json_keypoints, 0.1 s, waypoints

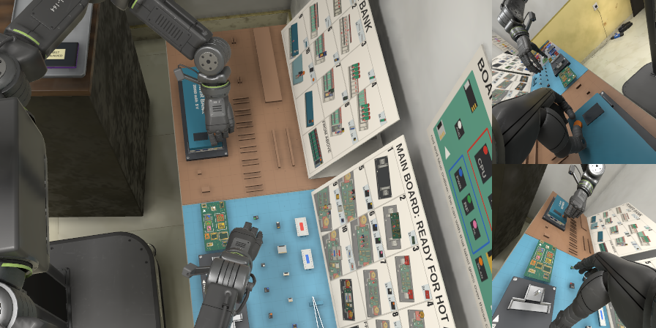R 464 -93 932, 0 1 -100, 42 91 1, 81, tips 13 -10 103, 18 89 104, 3 90 105, -10 90 102, -24 88 86. L 455 207 893, -1 0 -100, 3 100 0, 5, tips 15 -27 90, 15 -52 92, 6 -36 63, -8 -34 55, -18 -33 50. Base. Camera 417 -417 2140, 7 39 -92, 99 -16 1
{"right": {"points": [463.5, -94.1, 1052.0, 442.4, -138.9, 931.7, 484.9, -47.7, 932.3], "thumb": [12.6, -10.4, 103.3], "index": [17.7, 89.0, 104.3], "middle": [3.4, 89.6, 105.3], "ring": [-10.5, 89.9, 102.2], "little": [-23.6, 87.9, 85.7]}, "left": {"points": [456.3, 206.5, 1012.7, 455.5, 219.0, 892.7, 454.6, 194.0, 892.7], "thumb": [14.9, -26.6, 90.4], "index": [15.1, -52.3, 91.7], "middle": [5.5, -36.1, 62.5], "ring": [-8.4, -33.8, 55.1], "little": [-17.9, -33.0, 49.9]}, "base": [0.0, 0.0, 0.000]}

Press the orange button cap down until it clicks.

{"right": {"points": [463.4, -94.5, 1052.0, 442.0, -138.9, 931.6, 485.3, -48.2, 932.4], "thumb": [12.5, -10.3, 103.3], "index": [17.8, 89.0, 104.3], "middle": [3.3, 89.6, 105.3], "ring": [-10.6, 89.9, 102.2], "little": [-23.7, 87.8, 85.8]}, "left": {"points": [456.2, 207.2, 1012.3, 456.1, 217.0, 892.2, 455.4, 195.4, 892.4], "thumb": [15.2, -27.7, 90.4], "index": [16.0, -47.4, 91.7], "middle": [5.5, -36.2, 62.6], "ring": [-8.4, -33.8, 55.3], "little": [-17.6, -33.0, 49.9]}, "base": [0.1, 0.0, 0.000]}
